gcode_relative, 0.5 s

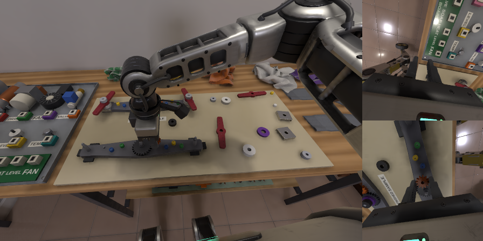R 357 27 914, 0 0 -100, -99 10 0, 32. L 301 430 1014, 0 0 -100, 100 -10 0, 24. Base. Head -10 49. Camera 117 -13 1268, 64 -11 -76, -17 -99 0

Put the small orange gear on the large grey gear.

T1 G91 G1 X-0.6 Y-0.1 Z-2.8 A0.0 B0.0 C0.0 S0.0
